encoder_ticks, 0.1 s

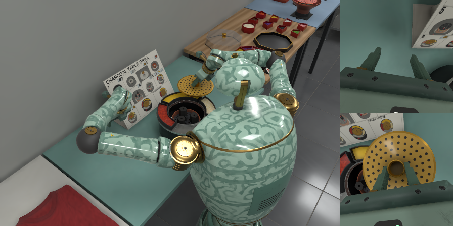R joints 109 43 -85 115 -132 93 23, 551 -129 196, 45 18 -88, 39 -92 0, 38. L joints 127 62 -116 114 -126 83 41, 548 320 139, 39 6 -92, 17 -99 1, 72. Torso joints 235. Base. Camera -487 624 1130, 64 -37 -67, -50 -87 0
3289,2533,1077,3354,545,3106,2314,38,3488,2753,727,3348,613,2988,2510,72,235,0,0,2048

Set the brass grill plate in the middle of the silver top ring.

3286,2495,1082,3409,537,3115,2348,28,3488,2753,727,3349,613,2988,2510,72,236,0,0,2048
